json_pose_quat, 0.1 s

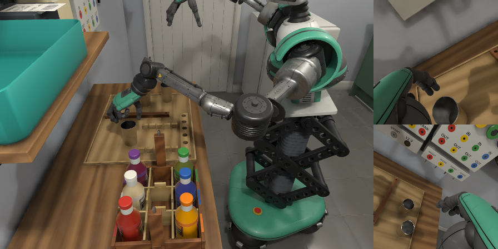R 484 -4 371, 0 0 -100, 100 0 0, 96, tips 15 -12 123, 21 106 124, 4 106 125, -13 107 122, -28 104 102. L 636 308 123, 4 -12 -99, -95 -30 0, 62, tips 15 -9 125, 23 -86 126, 7 -85 126, -10 -40 66, -21 -39 59. Base. Camera 299 1026 641, 14 -80 -58, -99 -17 0
{"right": {"position": [0.484, -0.004, 0.371], "rotation": [0.001, -0.707, -0.707, 0.001], "gripper": 0.096, "thumb": [0.015, -0.012, 0.123], "index": [0.021, 0.106, 0.124], "middle": [0.004, 0.106, 0.125], "ring": [-0.013, 0.107, 0.122], "little": [-0.028, 0.104, 0.102]}, "left": {"position": [0.636, 0.308, 0.123], "rotation": [0.039, 0.804, -0.591, 0.052], "gripper": 0.062, "thumb": [0.015, -0.009, 0.125], "index": [0.023, -0.086, 0.126], "middle": [0.007, -0.085, 0.126], "ring": [-0.010, -0.040, 0.066], "little": [-0.021, -0.039, 0.059]}, "base": [0.000, 0.000, 0.000]}

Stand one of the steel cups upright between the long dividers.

{"left": {"position": [0.637, 0.308, 0.107], "gripper": 0.056, "thumb": [0.015, -0.013, 0.125], "index": [0.023, -0.084, 0.126], "middle": [0.007, -0.081, 0.126]}}
